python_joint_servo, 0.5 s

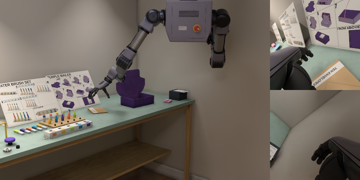R joints 24 2 132 17 -103 -29, 523 -237 495, 37 -11 -92, 78 59 23, 47, tips 15 16 124, 23 77 125, 5 78 125, -14 78 121, -35 78 109. L joints -13 33 77 -3 -80 116, 251 625 100, -1 3 -100, 37 -93 -3, 96, tips 15 26 117, 28 -122 114, 5 -123 115, -18 -122 112, -42 -111 97. Torso joints 751. Base. Camera -2403 185 693, 98 6 -19, 6 -100 0
right.servo_j([0.421, 0.031, 2.298, 0.301, -1.800, -0.505])
right.gripper.move(0.047)
right.move_thumb(0.015, 0.016, 0.124)
right.move_index(0.023, 0.077, 0.125)
right.move_middle(0.005, 0.078, 0.125)
right.move_ring(-0.014, 0.078, 0.121)
right.move_little(-0.035, 0.078, 0.109)
left.servo_j([-0.233, 0.577, 1.338, -0.048, -1.388, 2.025])
left.gripper.move(0.096)
left.move_thumb(0.015, 0.026, 0.117)
left.move_index(0.028, -0.122, 0.114)
left.move_middle(0.005, -0.123, 0.115)
left.move_ring(-0.018, -0.122, 0.112)
left.move_little(-0.042, -0.111, 0.097)
torso.move(0.751)
base.move(0.000, 0.000, 0.000)

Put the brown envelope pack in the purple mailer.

right.servo_j([0.421, 0.031, 2.297, 0.300, -1.801, -0.505])
right.gripper.move(0.046)
right.move_index(0.023, 0.078, 0.125)
right.move_little(-0.035, 0.079, 0.109)
left.servo_j([-0.233, 0.601, 1.314, -0.010, -1.388, 2.052])
left.move_thumb(0.015, 0.028, 0.115)
left.move_ring(-0.018, -0.121, 0.112)
left.move_little(-0.043, -0.115, 0.093)
